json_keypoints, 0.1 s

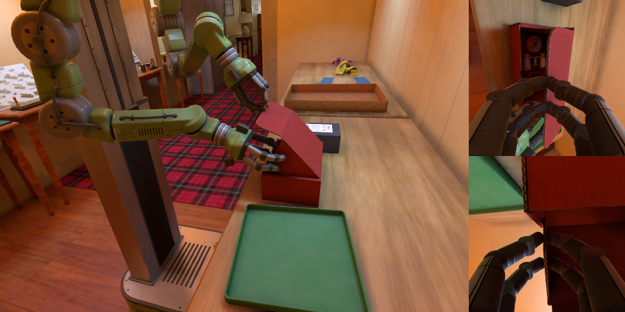R 481 -106 128, 93 -2 -38, 4 100 3, 1, tips 19 -10 147, 18 7 148, -18 8 147, -18 -10 147. L 413 19 234, 57 0 -82, 82 0 57, 0, tips 19 4 146, 18 -7 146, -18 -4 146, -18 4 146. Base. Camera 570 -697 466, -30 83 -47, 95 30 -8
{"right": {"points": [369.8, -103.4, 173.5, 480.4, -116.9, 127.7, 481.2, -95.5, 128.4], "thumb": [18.8, -10.4, 147.5], "index": [18.4, 7.0, 147.5], "middle": [-18.4, 7.9, 146.7], "ring": [-18.4, -9.6, 146.8]}, "left": {"points": [345.4, 19.4, 333.0, 421.7, 18.9, 239.8, 405.2, 18.9, 228.5], "thumb": [18.5, 4.4, 146.4], "index": [18.4, -7.0, 146.2], "middle": [-18.4, -3.9, 145.5], "ring": [-18.4, 3.9, 146.1]}, "base": [0.0, 0.0, 0.000]}

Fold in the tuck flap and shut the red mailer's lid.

{"right": {"points": [369.5, -102.9, 173.9, 480.0, -118.3, 127.9, 480.9, -93.1, 128.7], "thumb": [18.8, -11.9, 147.5], "index": [18.4, 10.0, 147.5], "middle": [-18.4, 10.3, 146.7], "ring": [-18.4, -11.5, 146.8]}, "left": {"points": [345.8, 19.7, 330.5, 421.7, 19.3, 237.0, 405.2, 19.3, 225.7], "thumb": [18.4, -1.4, 143.7], "index": [18.4, 1.6, 142.4], "middle": [-18.4, 2.9, 142.6], "ring": [-18.4, -3.5, 142.9]}, "base": [0.0, -0.2, 0.000]}
